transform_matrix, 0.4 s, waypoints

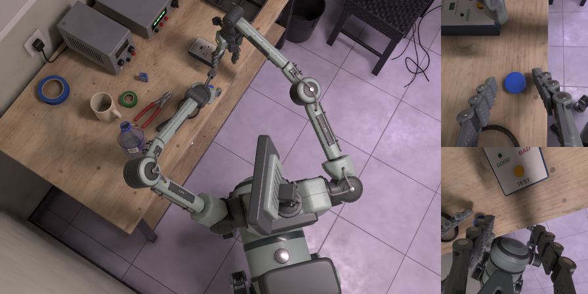R 636 70 89, -10 12 -99, 14 -98 -13, 62. L 570 144 29, 48 -29 -83, -51 -86 0, 56. Camera -181 303 1665, 30 -9 -95, -23 -97 2
right matrix: 0.985 0.137 -0.102 0.636 0.148 -0.982 0.118 0.070 -0.084 -0.131 -0.988 0.089; gripper: 0.062
left matrix: 0.712 -0.511 0.482 0.570 -0.422 -0.860 -0.288 0.144 0.562 0.002 -0.827 0.029; gripper: 0.056

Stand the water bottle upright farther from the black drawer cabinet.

right matrix: 0.986 0.137 -0.098 0.632 0.148 -0.982 0.114 0.074 -0.081 -0.127 -0.989 0.088
left matrix: 0.711 -0.511 0.484 0.553 -0.421 -0.860 -0.289 0.157 0.564 0.002 -0.826 0.056
